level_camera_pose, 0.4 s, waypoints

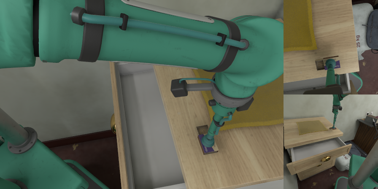R 133 509 221, 0 100 0, 16 0 -99, 0. Camera 1424, -6 80 60, 100 7 0
R533627305500600500516500401000

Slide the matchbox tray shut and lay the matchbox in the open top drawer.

R501629327500600500516500401000
